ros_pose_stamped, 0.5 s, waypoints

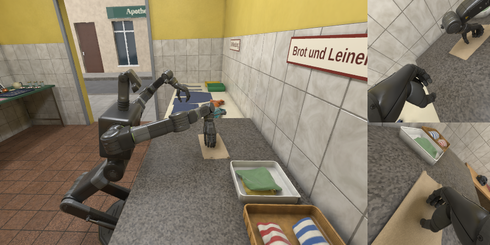R 572 6 16, 0 0 -100, 0 -100 0, 45, tips 15 17 125, 21 77 126, 4 77 125, -13 78 122, -27 80 109. L 409 359 192, 9 -2 -100, -97 24 -9, 27, tips 15 -26 124, 21 -68 125, 4 -67 125, -13 -68 122, -27 -70 109. Base. Camera 382 -972 604, 1 91 -41, 100 -3 -3
right_pose: {position: {x: 0.5719, y: 0.0063, z: 0.0158}, orientation: {x: -1.000, y: 0.002, z: -0.002, w: 0.002}}
right_gripper: {position: 0.0452}
right_thumb: {thumb_x: 0.0149, thumb_y: 0.0169, thumb_z: 0.1248}
right_index: {index_x: 0.0208, index_y: 0.0768, index_z: 0.1256}
right_middle: {middle_x: 0.0041, middle_y: 0.0775, middle_z: 0.1251}
right_ring: {ring_x: -0.0128, ring_y: 0.0776, ring_z: 0.1220}
right_little: {little_x: -0.0274, little_y: 0.0795, little_z: 0.1092}
left_pose: {position: {x: 0.4087, y: 0.3589, z: 0.1918}, orientation: {x: -0.615, y: 0.787, z: -0.037, w: 0.029}}
left_gripper: {position: 0.0266}
left_thumb: {thumb_x: 0.0150, thumb_y: -0.0258, thumb_z: 0.1241}
left_index: {index_x: 0.0210, index_y: -0.0676, index_z: 0.1252}
left_middle: {middle_x: 0.0037, middle_y: -0.0671, middle_z: 0.1249}
left_ring: {ring_x: -0.0128, ring_y: -0.0678, ring_z: 0.1220}
left_little: {little_x: -0.0273, little_y: -0.0701, little_z: 0.1090}
base: {forward: 0.0000, left: 0.0000, turn_left: 0.000}

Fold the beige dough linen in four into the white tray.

right_pose: {position: {x: 0.5715, y: 0.0063, z: 0.0114}, orientation: {x: -1.000, y: -0.002, z: 0.003, w: 0.005}}
right_gripper: {position: 0.0431}
right_thumb: {thumb_x: 0.0149, thumb_y: 0.0193, thumb_z: 0.1245}
right_index: {index_x: 0.0208, index_y: 0.0747, index_z: 0.1254}
right_middle: {middle_x: 0.0041, middle_y: 0.0752, middle_z: 0.1260}
right_ring: {ring_x: -0.0128, ring_y: 0.0746, ring_z: 0.1220}
right_little: {little_x: -0.0274, little_y: 0.0765, little_z: 0.1092}
left_pose: {position: {x: 0.4087, y: 0.3588, z: 0.1922}, orientation: {x: -0.615, y: 0.787, z: -0.039, w: 0.031}}
left_gripper: {position: 0.0254}
left_thumb: {thumb_x: 0.0150, thumb_y: -0.0256, thumb_z: 0.1238}
left_index: {index_x: 0.0211, index_y: -0.0682, index_z: 0.1252}
left_middle: {middle_x: 0.0038, middle_y: -0.0670, middle_z: 0.1249}
left_ring: {ring_x: -0.0128, ring_y: -0.0679, ring_z: 0.1220}
left_little: {little_x: -0.0278, little_y: -0.0694, little_z: 0.1095}
base: {forward: 0.0000, left: 0.0007, turn_left: 0.000}
